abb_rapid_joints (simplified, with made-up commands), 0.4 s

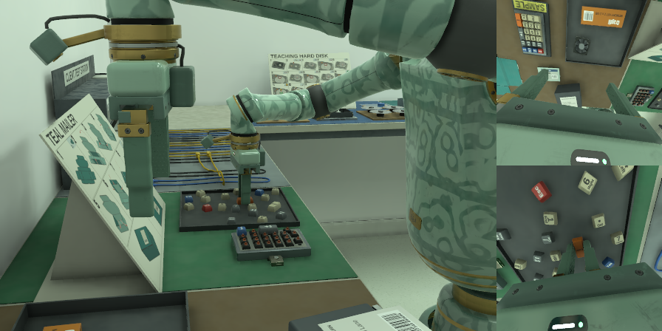R joints 60 49 -59 109 104 -118 81, 467 -249 18, 1 0 -100, 18 -98 0, 17. L joints 119 49 -97 71 143 -124 65, 575 385 257, 0 0 -100, 0 -100 0, 110. Torso joints 268. Base. Camera 495 866 408, -3 -96 -27, -100 3 0
T_ROB_R: MoveAbsJ [59.8,48.7,-59.3,108.9,104.2,-117.6,80.8], v10, fine, tool0;
T_ROB_R: g_MoveTo 17.4;
T_ROB_L: MoveAbsJ [118.7,49.4,-97.3,70.5,142.5,-124.5,64.7], v10, fine, tool0;
T_ROB_L: g_MoveTo 110.0;
Set_torso [267.6];
Set_base [0.0,0.0,0.0];

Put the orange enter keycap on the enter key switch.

T_ROB_R: MoveAbsJ [62.4,48.6,-60.4,110.9,107.3,-120.0,82.9], v40, fine, tool0;
T_ROB_R: g_MoveTo 13.0;
